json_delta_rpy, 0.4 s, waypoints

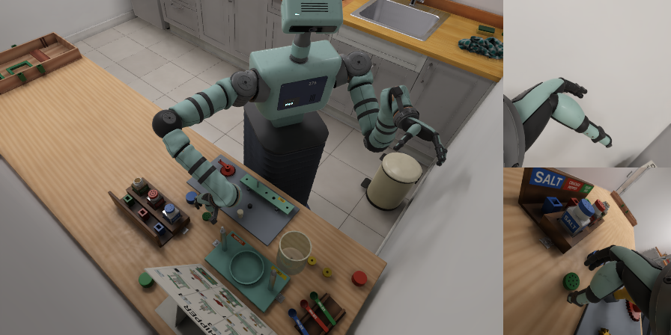R 339 -453 922, 0 0 -100, -80 -60 0, 58, tips 13 4 104, 18 74 105, 3 75 105. L 589 59 1339, 68 -72 -13, -74 -67 -11, 81, tips 13 10 103, 18 -89 104, 3 -89 105. Base. Camera 930 -497 1896, -59 21 -78, 31 95 2

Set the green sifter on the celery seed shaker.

{"right": {"position": {"x": 0.2, "y": -1.3, "z": -6.5}, "rotation": {"roll": 0.0, "pitch": 0.1, "yaw": 0.0}, "grip": 0.64, "thumb": {"thumb_x": 0.0, "thumb_y": 6.0, "thumb_z": 0.0}, "index": {"index_x": 0.0, "index_y": -3.0, "index_z": 0.0}, "middle": {"middle_x": 0.0, "middle_y": -2.0, "middle_z": 0.0}}, "left": {"position": {"x": 0.2, "y": 0.0, "z": -0.3}}, "base": {"forward": 0.0, "left": 0.1, "turn_left": 0.0}}
